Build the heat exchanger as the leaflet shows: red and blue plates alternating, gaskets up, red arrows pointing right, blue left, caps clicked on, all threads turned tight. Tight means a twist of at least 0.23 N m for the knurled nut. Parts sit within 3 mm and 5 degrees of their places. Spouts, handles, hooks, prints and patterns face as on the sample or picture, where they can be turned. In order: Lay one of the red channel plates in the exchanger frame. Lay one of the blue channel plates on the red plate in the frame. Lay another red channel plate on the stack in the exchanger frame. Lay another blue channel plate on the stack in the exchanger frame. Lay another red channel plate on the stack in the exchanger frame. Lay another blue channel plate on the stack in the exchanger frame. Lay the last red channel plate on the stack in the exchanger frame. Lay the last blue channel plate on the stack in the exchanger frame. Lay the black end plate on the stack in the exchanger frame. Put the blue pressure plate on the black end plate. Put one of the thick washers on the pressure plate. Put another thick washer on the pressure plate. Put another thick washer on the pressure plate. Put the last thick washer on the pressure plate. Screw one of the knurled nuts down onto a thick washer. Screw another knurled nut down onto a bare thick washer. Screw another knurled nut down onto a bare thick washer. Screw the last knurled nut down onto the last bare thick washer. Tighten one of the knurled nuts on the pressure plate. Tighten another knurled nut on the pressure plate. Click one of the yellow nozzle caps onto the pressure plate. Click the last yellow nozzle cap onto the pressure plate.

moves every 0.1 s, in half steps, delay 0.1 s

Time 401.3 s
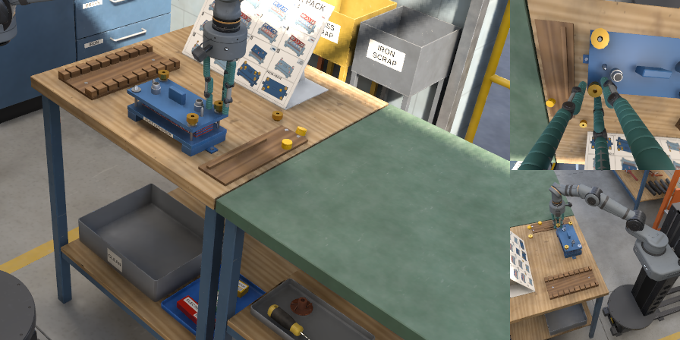C534 R498708629500600500402500481035e441628620

R500500500500408500500
R501500498500438500485
R500500500500490500500
R499500502500540500500
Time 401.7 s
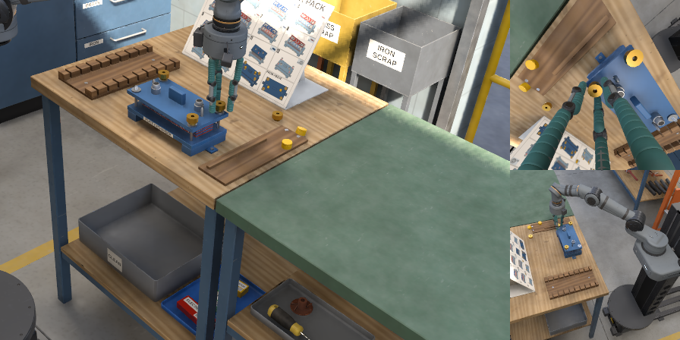C534 R498709629500600500433500426035e441628620

R500500500500580500500
R500500500500604500500e501504498
R500500500500614500500
R500500500501616498500
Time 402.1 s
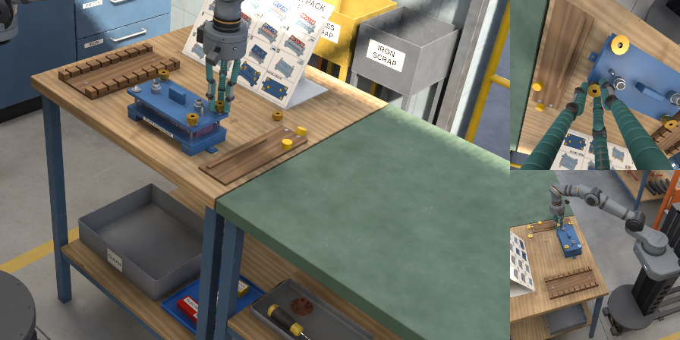C534 R498709629500600500406500465027e441628620

R500500500501616498490
R500500500500616500500
R500500500500616500500e498502499
R500500500501616498500
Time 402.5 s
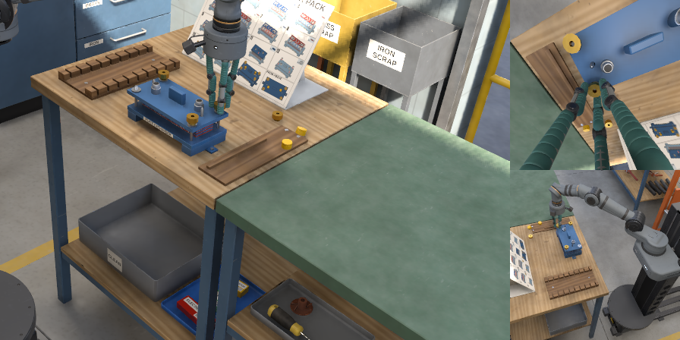C534 R498709629500600500414500551026e441627620

R500500500501616498500
R499500502500616500500
R499500502500616500500
R499500502499616498500e498496499
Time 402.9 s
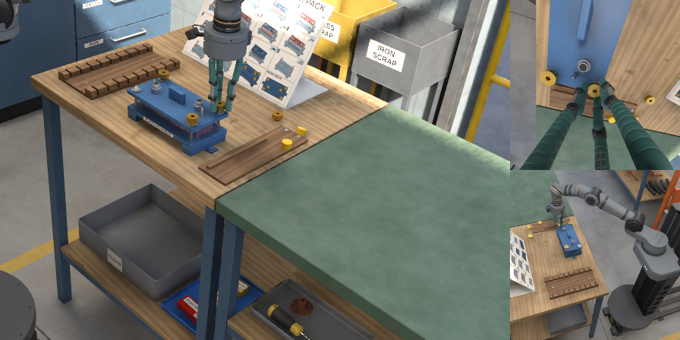C534 R499709629500600500484500599026e441627621

R499500502499616498500
R499500502501616498500
R499500502500616500500
R499500502500616500500
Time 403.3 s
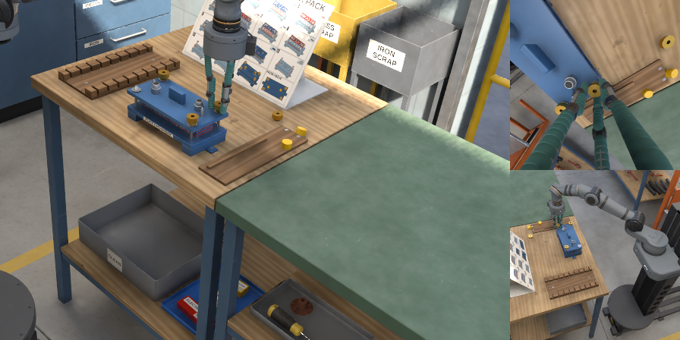C534 R498709629500600500566500575026e441627621

R499500502498616499500
R499500502498616499500
R499500502498616499500
R499500502498616499500e499500504
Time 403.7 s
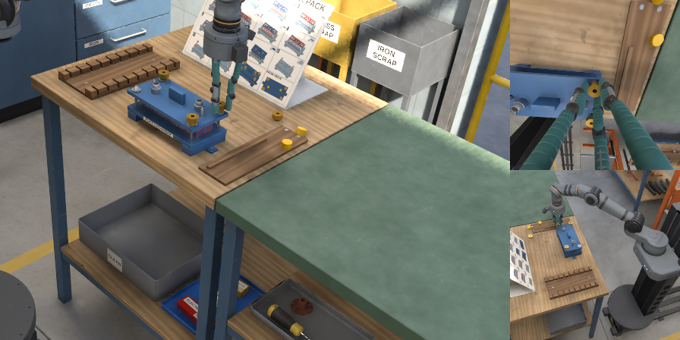C534 R498709629500600500600500497026e441626622

R499500502498616499500
R499500502498616499500
R501500502498616499500
R501500502498610499500
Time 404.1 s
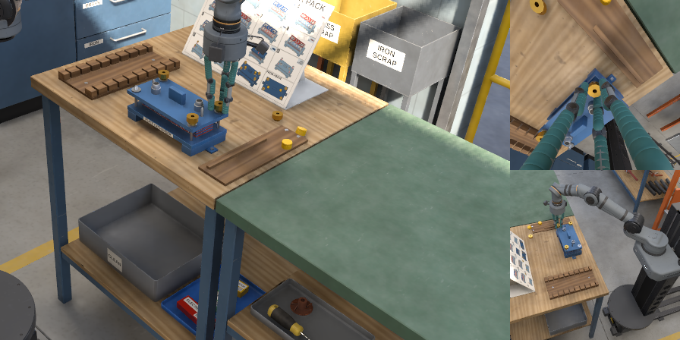C534 R498709629500600501561501421026e441625623

R501500502498590499500
R501500502498566499500
R501500502498536499500
hold
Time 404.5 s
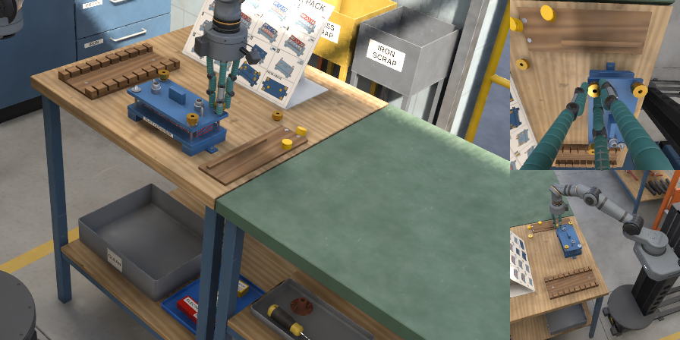C534 R498709629500600500497500400026e441625624

hold
R501500502500474500510
R501500502500446500509
R501500502498416499500
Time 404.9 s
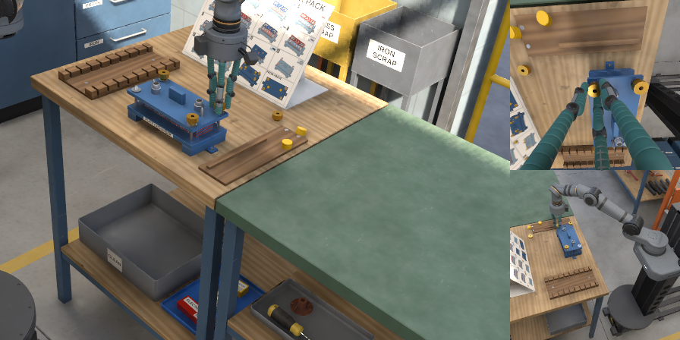C534 R498709629500600500499500400026e441625624

R500500500498394499500
R499500498500386500500e501502484
R501500498502384501500
R501500496501384502500
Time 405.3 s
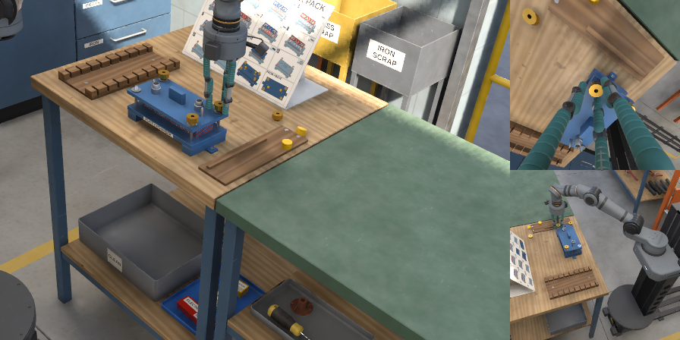C534 R498709630500600499566499425035e441625623

R499500502499384502500
R501500504500384500500
R500500500500384500500
R501500496502386501500
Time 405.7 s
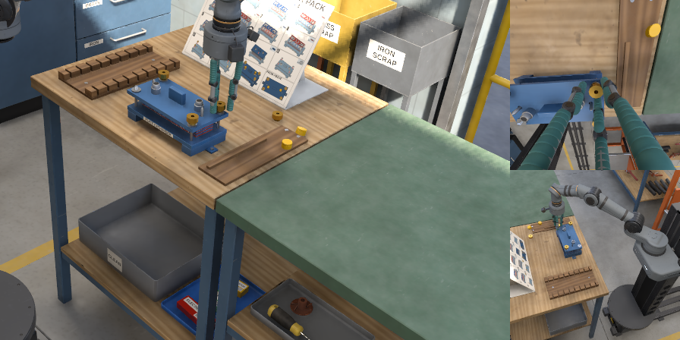C534 R498709630500600499600500504035e441626622

R500500500502384501500
R500500500500384500500
R500500500500384500500
R500500500499384502500
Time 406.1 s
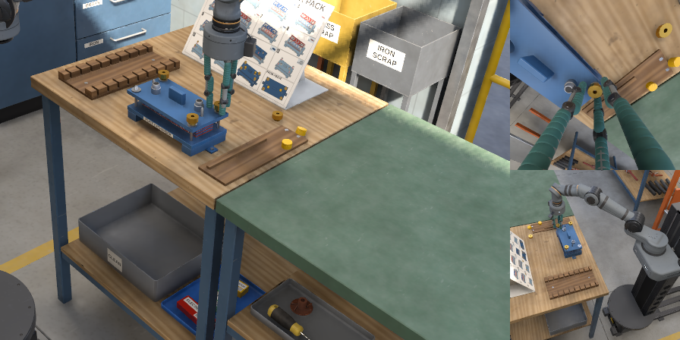C534 R498709629501600500561500580035e441626621

R500500500499384502500e502514494
R500500500500384500500
R499500498500386500500
R498500499499386502500
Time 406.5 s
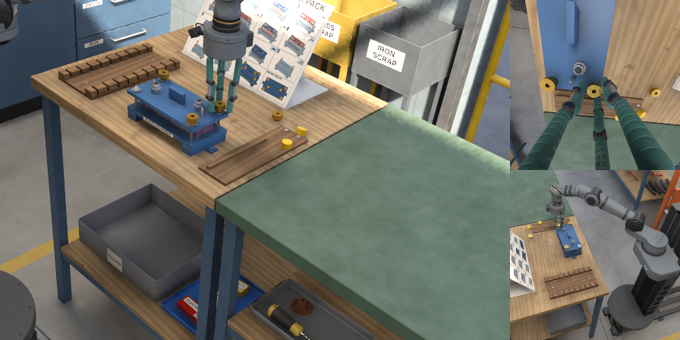C534 R499709629501600500477500597035e441627620

R499500502499384502500
R502502501499384502500
R501500498499384502500
R498500499501384502500
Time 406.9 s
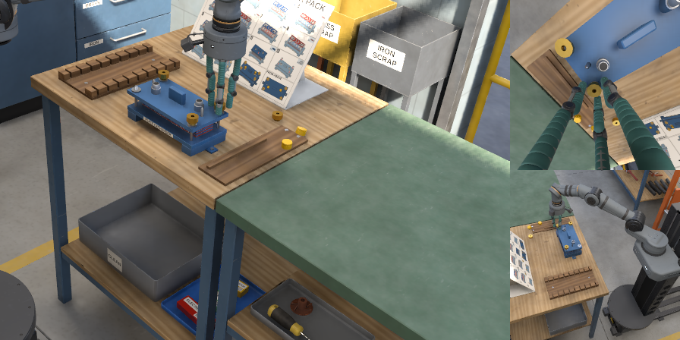C534 R498709629500600500416500554035e441627620

R500500500502384501500
R500500500500384500500
R500500500500388500500e499504498
R499500502500410500500
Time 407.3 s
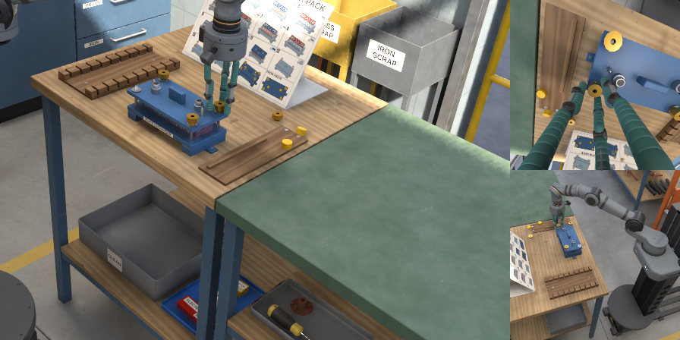C534 R498709629500600500409500459035e441628620

R500500500500440500485
R500500500500490500500
R500500500500538500500
R500500500500578500500
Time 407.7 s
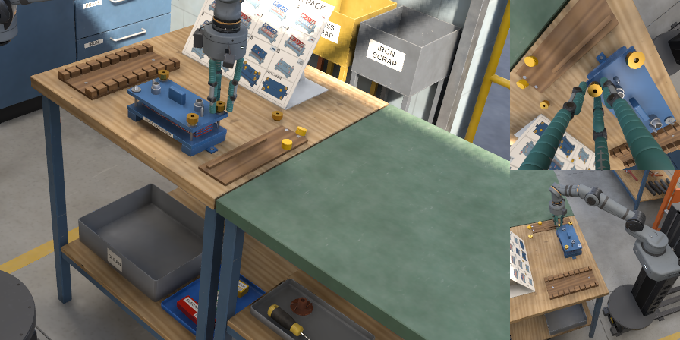C534 R498709629500600500434500425030e441628620

R500500500500604500500e502504499
R500500500500616500500
R500500500500616500500
R500500500500616500490
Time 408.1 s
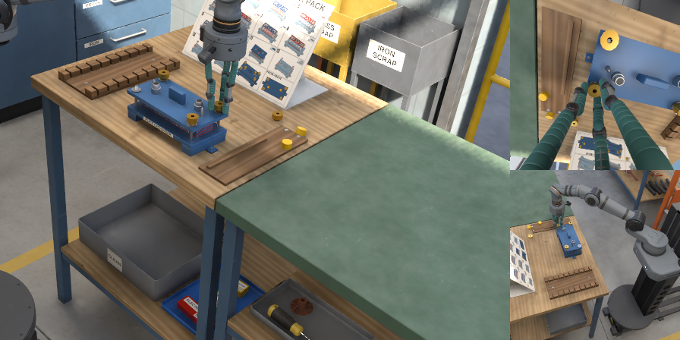C534 R498709629500600500401500486026e441628620

R500500500498616499500
R500500500498616499500e496502499
R500500500500616500500
R500500500500614500500
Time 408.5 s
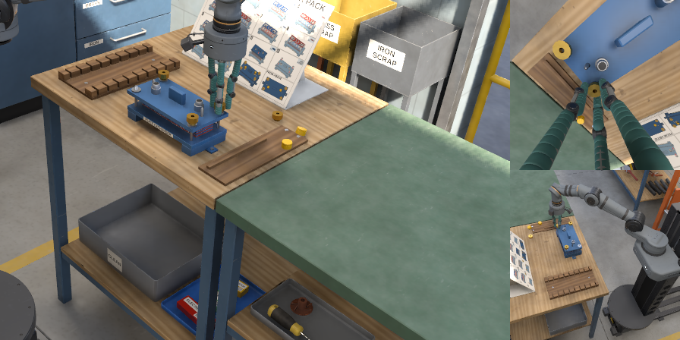C534 R498709629500600500427500568026e441628620

R499500502498616499500
R499500502498616499500
R499500502499616498500
R499500502499616498500
